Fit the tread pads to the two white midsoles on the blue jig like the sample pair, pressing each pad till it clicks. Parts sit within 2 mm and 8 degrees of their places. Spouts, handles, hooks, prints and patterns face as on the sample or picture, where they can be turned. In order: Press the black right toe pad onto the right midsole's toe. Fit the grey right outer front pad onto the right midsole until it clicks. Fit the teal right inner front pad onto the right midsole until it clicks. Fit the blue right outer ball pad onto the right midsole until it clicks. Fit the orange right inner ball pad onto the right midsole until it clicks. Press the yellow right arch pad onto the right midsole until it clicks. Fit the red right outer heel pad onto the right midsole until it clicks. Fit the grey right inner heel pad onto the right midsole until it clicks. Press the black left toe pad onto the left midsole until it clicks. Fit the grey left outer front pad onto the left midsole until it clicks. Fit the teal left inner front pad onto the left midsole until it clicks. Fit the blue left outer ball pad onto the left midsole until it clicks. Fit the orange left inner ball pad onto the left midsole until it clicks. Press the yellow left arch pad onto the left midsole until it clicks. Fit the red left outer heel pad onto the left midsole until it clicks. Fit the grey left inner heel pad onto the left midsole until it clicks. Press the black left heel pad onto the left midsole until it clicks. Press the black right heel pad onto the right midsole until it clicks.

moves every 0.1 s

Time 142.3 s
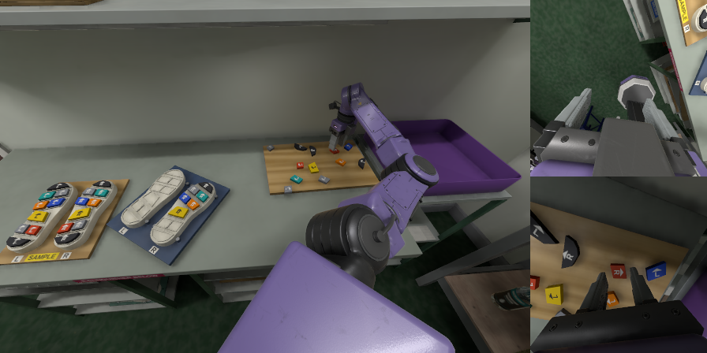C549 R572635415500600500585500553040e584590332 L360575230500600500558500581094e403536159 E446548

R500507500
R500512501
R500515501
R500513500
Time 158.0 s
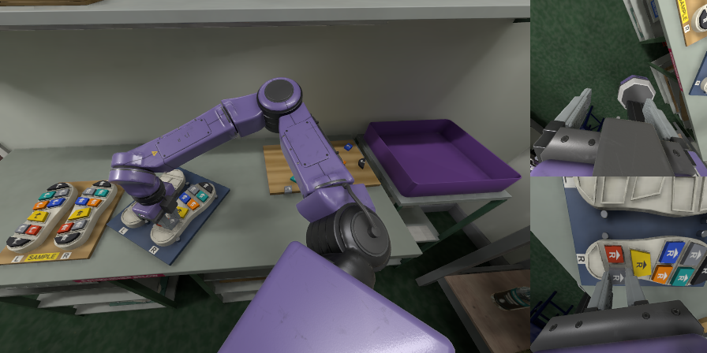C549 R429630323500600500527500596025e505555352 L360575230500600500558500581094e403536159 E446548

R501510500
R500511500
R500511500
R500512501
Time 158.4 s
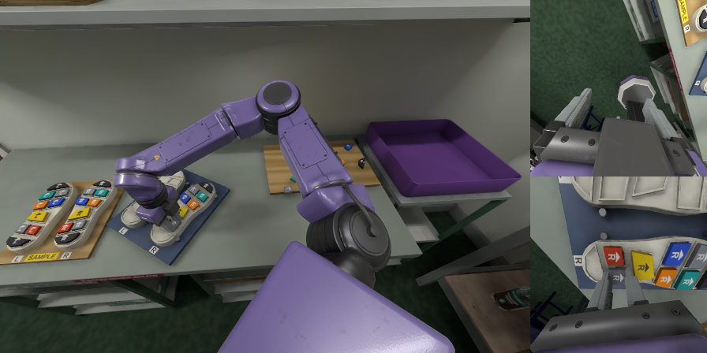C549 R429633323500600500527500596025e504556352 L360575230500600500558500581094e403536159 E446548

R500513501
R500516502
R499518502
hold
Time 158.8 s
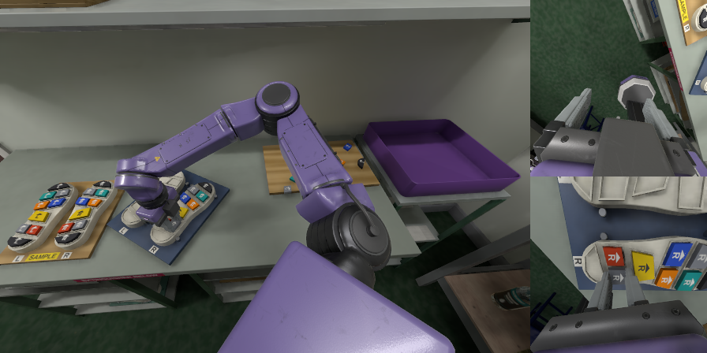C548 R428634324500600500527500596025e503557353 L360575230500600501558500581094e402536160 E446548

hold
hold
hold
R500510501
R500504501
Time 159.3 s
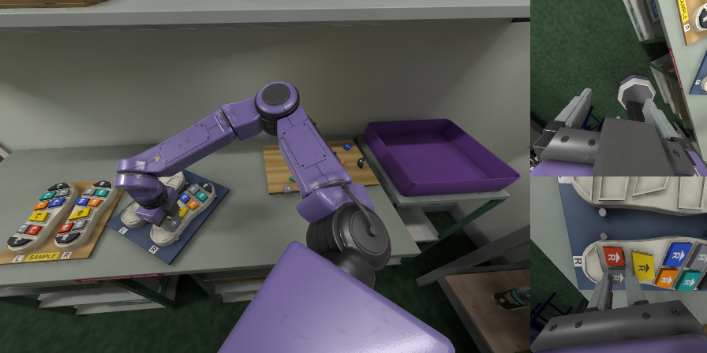C548 R428634324500600500527500596025e503556353 L360575230500600501558500581094e402536160 E446548

R501501501
R500500500500500500510
R500500500500500500506
R500499500
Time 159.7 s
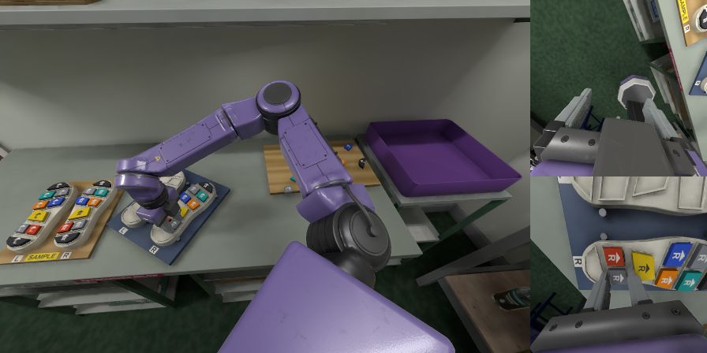C549 R429634323500600500527500596031e504556352 L360575230500600500558500581094e403535159 E446548

hold
hold
R500496500
R501491501
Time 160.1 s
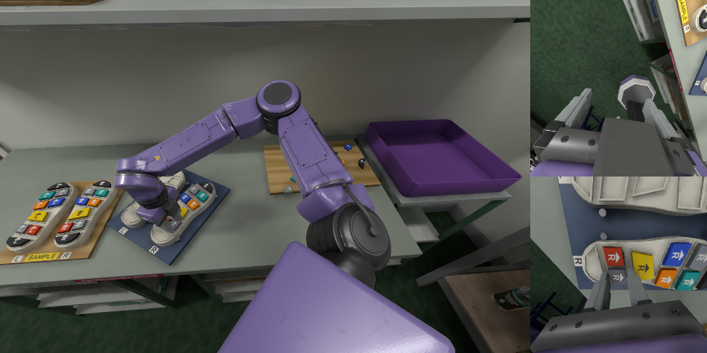C549 R429633323500600500527500596031e504556352 L360575230500600500558500581094e403535159 E446548

R504482502500501500500
R511476506500503500500
R526477515500508500500
R543484524500514500506
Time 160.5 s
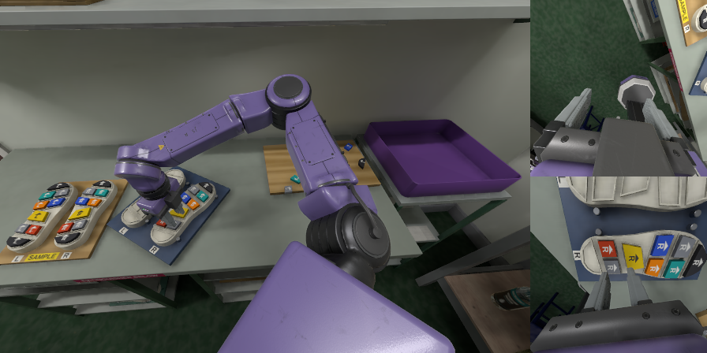C549 R434626326500600500532500595031e509553353 L360575230500600501558500581094e403536159 E446548

R560492534500519500500
R571497539500522500500
R577500542500524499500
R579501542500525499500
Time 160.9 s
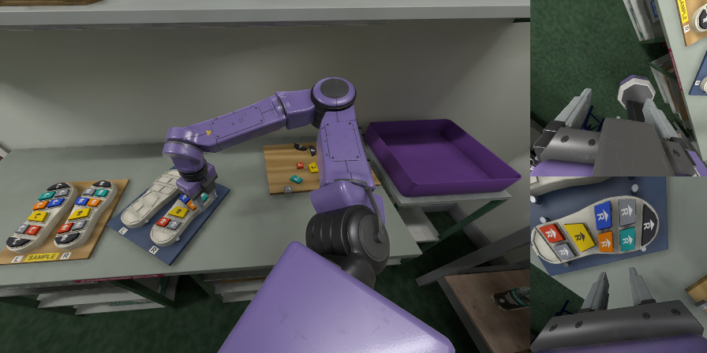C549 R455625338499600501553500585037e533556356 L360575230500600500558500581094e403536159 E446548

R580501541500525499500
R580501540500525499500
R581501538500525499500
R581501538499525499500e570573460
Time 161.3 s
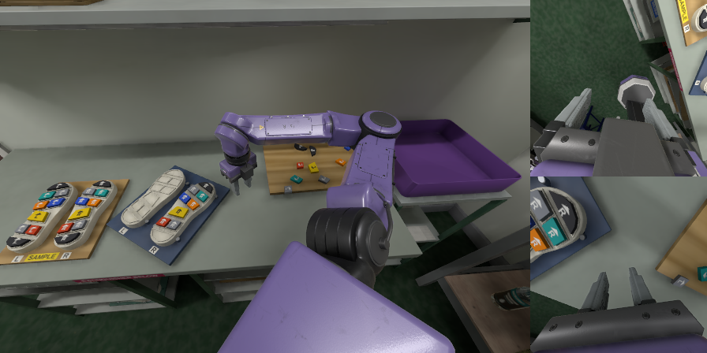C549 R481625352499600501575501567037e562572351 L360575230500600501558500581094e403536159 E446548

R581502537499525499500
R582502537500525498500
R583501537500526498500
R584501537500526498500
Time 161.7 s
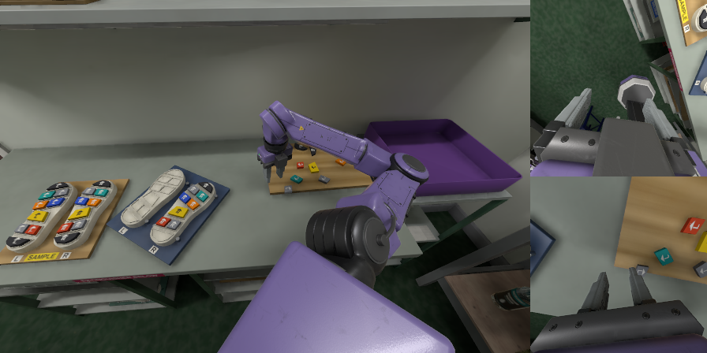C549 R507625364498600500590502544037e581592335 L360575230500600500558500581094e403535159 E446548

R585500536500525498500
R585500536500525498500
R585500535500525498500
R585500535500525498500
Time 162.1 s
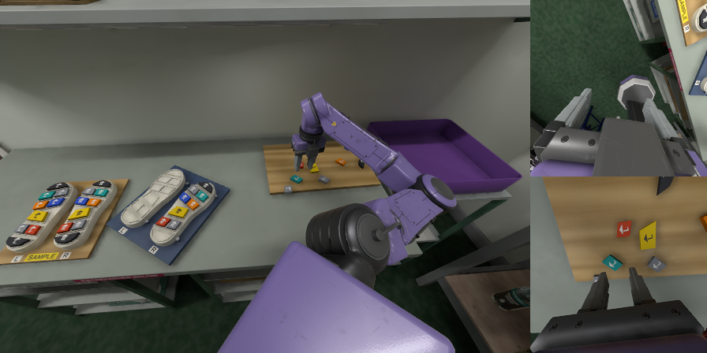C549 R533625375499600499599501517037e590595321 L360575230500600500558500581094e403535159 E446548

R586500534500525498500
R586500533501525498500
R587500532501525498500
R586500532501525499500
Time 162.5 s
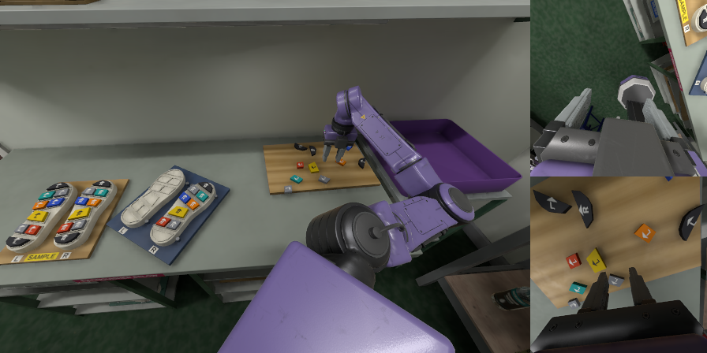C549 R560625386499600500599501490037e594594313 L360575230500600500558500581094e403535159 E446548

R585501530500525499500
R581502529500524499500
R572508525500521499500
R561514520500517499500
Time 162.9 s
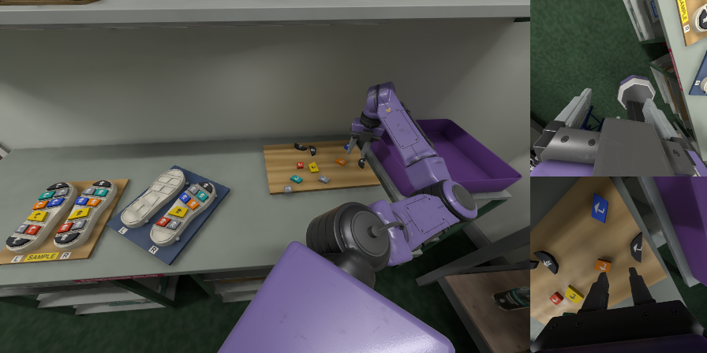C549 R585626395499600499593501464037e594592314 L360575230500600501558500581094e403535159 E446548

R545519515501513499500
R531521510501509498500
R517519506
R509515503
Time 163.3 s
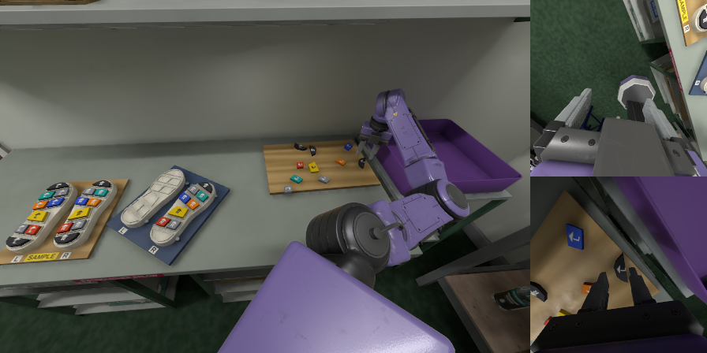C549 R595632398500600500590500455037e593594316 L360575230500600500558500581094e403535159 E446548

R503510501
hold
R500503500500500500500
R500501500
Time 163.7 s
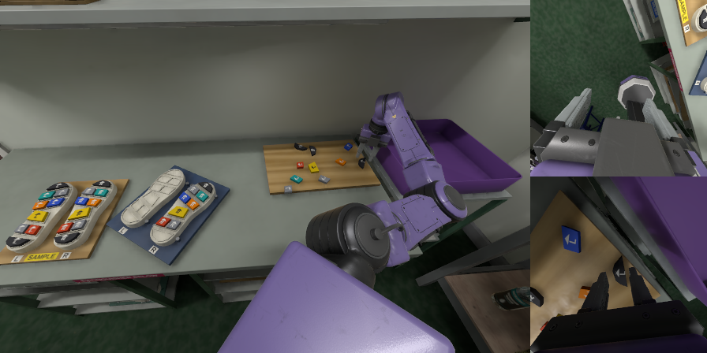C549 R596634398500600500589500455037e593595316 L360575230500600500558500581094e403535159 E446548

hold
hold
R500503501
R501507501
R500512501
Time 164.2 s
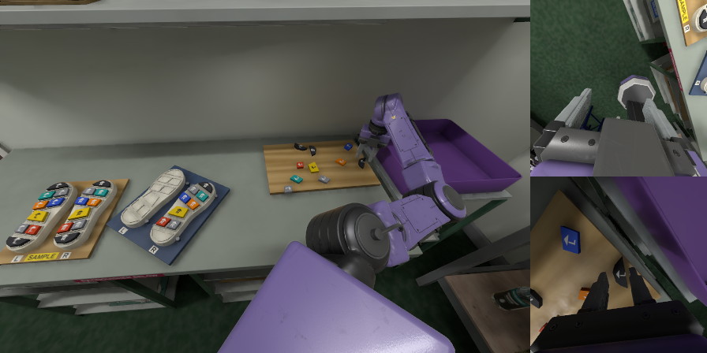C549 R596636398500600500590500455037e592595316 L360575230500600500558500581094e403535159 E446548

R500515501
R500513500
R500509500500500500491
hold
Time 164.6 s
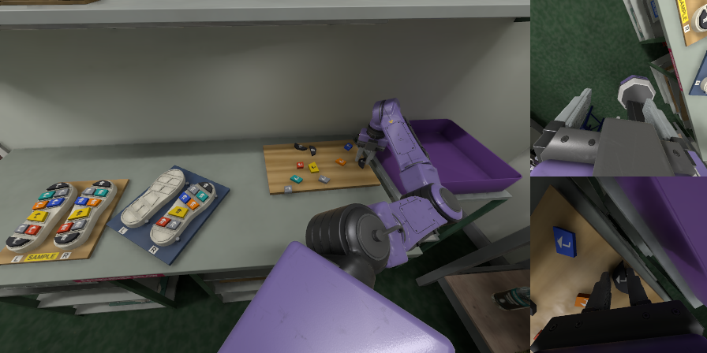C549 R596640398500600500589500455028e592597316 L360575230500600500558500581094e403535159 E446548

hold
hold
R500500500500500500472
hold
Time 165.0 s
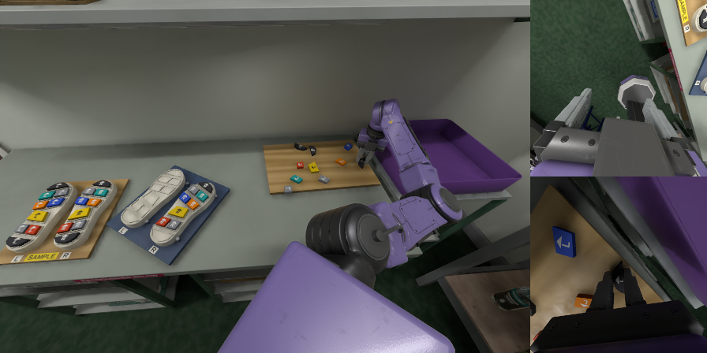C549 R596640398500600500589500455021e592598316 L360575230500600500558500581094e403535159 E446548

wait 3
R500496500
R499491500
R496478500
R489467499500502500500
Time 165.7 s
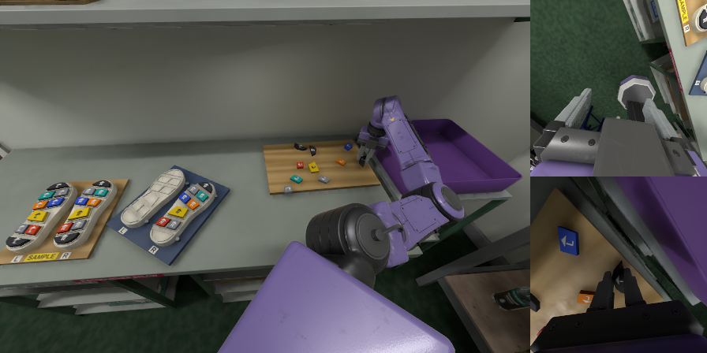C549 R595636398500600500589500455021e592596316 L360575230500600500558500581094e403535159 E446548

R472462497500506500500
R453464494500510500500
R434475492500514500500
R421486490500517500500
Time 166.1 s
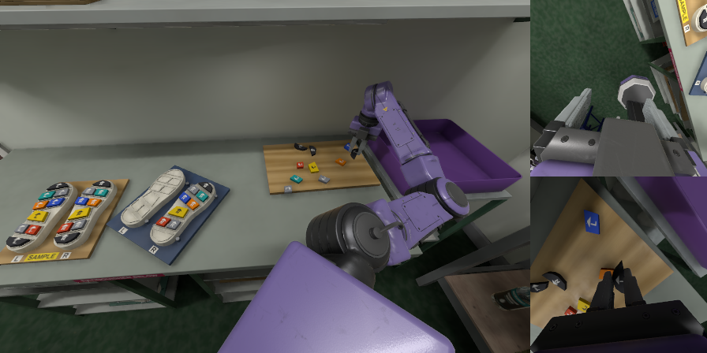C549 R583626397501600500585500447021e593593317 L360575230500600500558500581094e403535159 E446548

R414495490500519501500
R411499489499520501500
R410500489499520501500
R409500489500519501500e477512529
